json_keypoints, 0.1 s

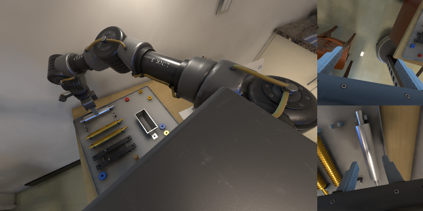R 616 -49 70, 0 0 -100, 99 -16 0, 49. L 420 401 396, 0 0 -100, -17 -98 0, 110. Base. Head -42 56. Camera 103 -47 671, 42 -37 -83, -67 -74 0
{"right": {"points": [615.9, -49.2, 189.5, 581.4, -43.7, 69.6, 649.8, -54.5, 69.4]}, "left": {"points": [419.6, 400.9, 516.1, 408.4, 336.6, 396.2, 430.9, 464.6, 395.9]}, "base": [0.0, 0.0, 0.000], "head": [-0.733, 0.977]}

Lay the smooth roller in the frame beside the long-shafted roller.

{"right": {"points": [615.7, -48.5, 168.8, 581.5, -43.4, 48.8, 650.0, -54.1, 48.8]}, "left": {"points": [420.1, 400.5, 516.0, 408.8, 336.2, 396.2, 431.3, 464.2, 395.9]}}
